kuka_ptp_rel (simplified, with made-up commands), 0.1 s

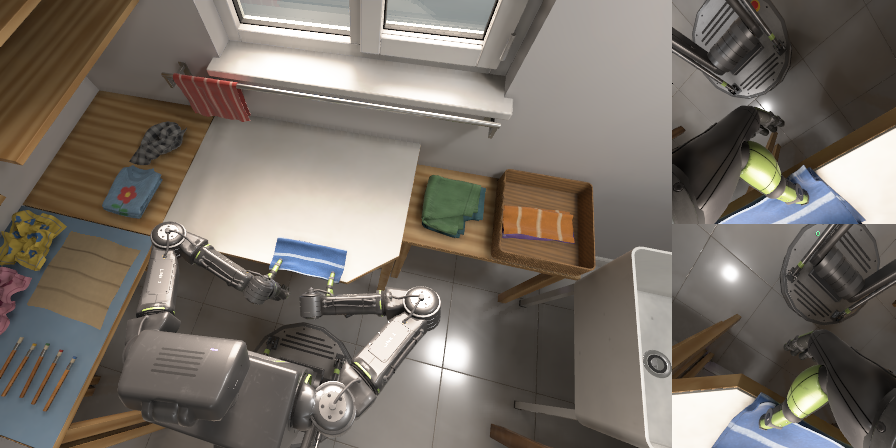R joints 77 33 -106 134 49 -86 -74, 350 -106 765, 81 1 -59, -59 0 -81, 96, tips 15 -10 123, 21 103 125, 4 103 126, -12 104 122, -28 102 103. L joints 79 27 -106 131 52 -85 -71, 352 80 766, 80 -1 -60, 60 0 80, 96, tips 15 10 123, 21 -103 125, 4 -103 126, -13 -104 121, -28 -103 103. Torso joints 326. Base. Camera 143 -256 1887, 36 16 -92, 25 -97 -7

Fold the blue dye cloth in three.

R: PTP_REL {A1 -0.17, A2 -0.12, A3 -0.09, A4 0.42, A5 -0.23, A6 -0.34, A7 0.47}
R: GRIP(83.6)
L: PTP_REL {A1 -0.16, A2 -0.02, A3 -0.16, A4 0.64, A5 -0.30, A6 -0.36, A7 0.60}
L: GRIP(82.6)
